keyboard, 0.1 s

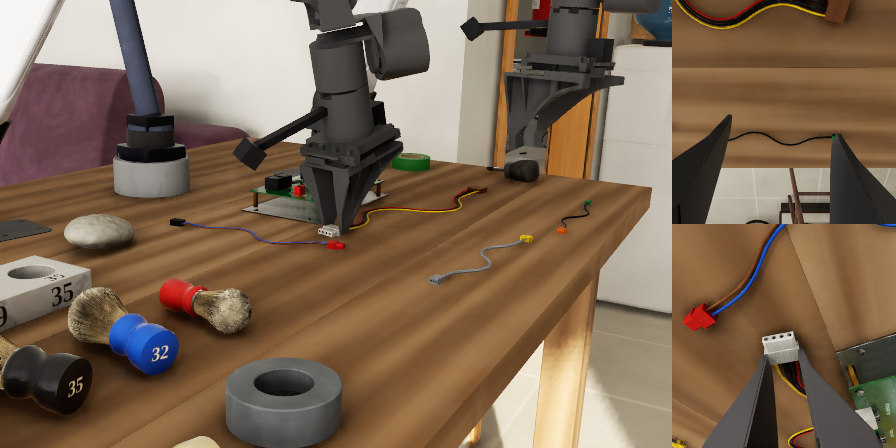R 6 226 847, 18 96 19, -74 0 68, 21. L 251 129 1003, -2 100 1, 66 1 75, 75. Camera 239, 1 26 97, 100 -3 0

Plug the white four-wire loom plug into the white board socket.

R> x10
